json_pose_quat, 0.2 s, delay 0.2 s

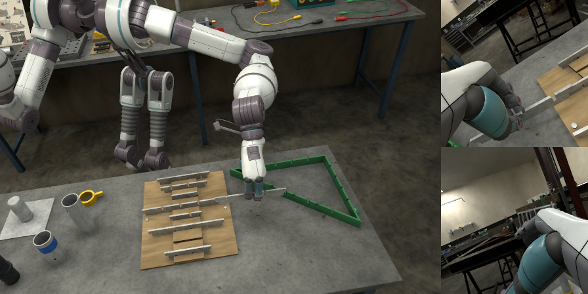R 659 30 487, 39 83 -41, 90 -23 38, 119, tips 21 -14 152, 30 130 154, 6 130 155. L 509 808 93, 6 3 -100, -87 -50 -7, 0, tips 22 -47 152, 34 -67 155, 9 -68 154. Base. Camera 1122 1021 890, -66 -32 -68, -37 93 -8
{"right": {"position": [0.659, 0.030, 0.487], "rotation": [0.188, -0.597, -0.589, -0.510], "gripper": 0.119, "thumb": [0.021, -0.014, 0.152], "index": [0.030, 0.130, 0.154], "middle": [0.006, 0.130, 0.155]}, "left": {"position": [0.509, 0.808, 0.093], "rotation": [0.029, -0.864, 0.502, -0.018], "gripper": 0.000, "thumb": [0.022, -0.047, 0.152], "index": [0.034, -0.067, 0.155], "middle": [0.009, -0.068, 0.154]}, "base": [0.000, 0.000, 0.000]}

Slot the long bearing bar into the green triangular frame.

{"right": {"rotation": [0.188, -0.598, -0.589, -0.510]}, "left": {"position": [0.433, 0.876, 0.093], "rotation": [0.026, -0.867, 0.498, -0.015], "thumb": [0.024, -0.062, 0.147], "index": [0.032, -0.058, 0.151], "middle": [0.009, -0.061, 0.151]}}
